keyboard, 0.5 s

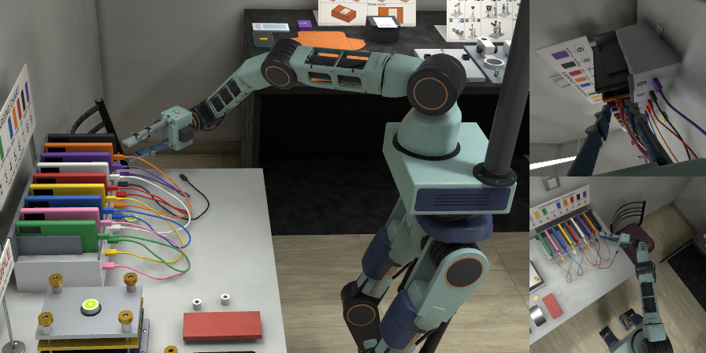R -296 914 1571, -65 1 -76, 0 100 1, 32. Base. Camera 1041, 2 53 85, 100 -4 0

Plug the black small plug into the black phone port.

> d37 r53 w26 i13 e7 l6
